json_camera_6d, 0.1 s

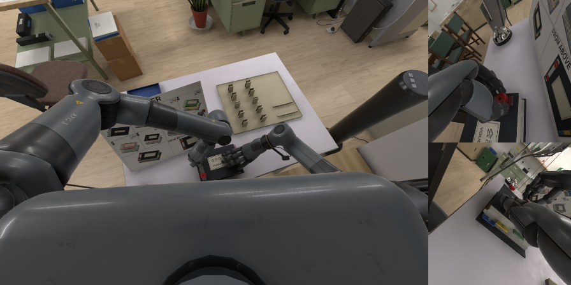R 138 81 803, -24 40 88, -92 20 -34, 28, tips 58 103 74, 33 143 96, 6 153 102, -22 145 97. L -67 66 747, 1 38 92, 67 -69 28, 15, tips 17 -33 123, 25 -65 124, 6 -64 124, -13 -40 60. Base. Head -4 68. Camera 1500, 0 -38 -93
{"right": {"position": [0.138, 0.081, 0.803], "rotation": [0.310, 0.894, -0.323, -0.920, 0.195, -0.341], "gripper": 0.028, "thumb": [0.058, 0.103, 0.074], "index": [0.033, 0.143, 0.096], "middle": [0.006, 0.153, 0.102], "ring": [-0.022, 0.145, 0.097]}, "left": {"position": [-0.067, 0.066, 0.747], "rotation": [-0.746, -0.613, 0.261, 0.666, -0.690, 0.282], "gripper": 0.015, "thumb": [0.017, -0.033, 0.123], "index": [0.025, -0.065, 0.124], "middle": [0.006, -0.064, 0.124], "ring": [-0.013, -0.040, 0.060]}, "base": [0.000, 0.000, 0.000], "head": [-0.066, 1.186]}

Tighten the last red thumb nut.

{"right": {"position": [0.142, 0.086, 0.812], "rotation": [0.312, 0.889, -0.335, -0.934, 0.223, -0.279], "gripper": 0.013, "thumb": [0.058, 0.104, 0.074], "index": [0.033, 0.141, 0.098], "middle": [0.004, 0.128, 0.122], "ring": [-0.022, 0.145, 0.097]}, "left": {"position": [-0.066, 0.067, 0.746], "rotation": [-0.377, -0.859, 0.348, 0.926, -0.348, 0.145], "gripper": 0.000, "thumb": [0.018, -0.050, 0.117], "index": [0.024, -0.057, 0.122], "middle": [0.006, -0.057, 0.121], "ring": [-0.013, -0.041, 0.058]}, "base": [0.000, 0.000, 0.000], "head": [-0.067, 1.185]}
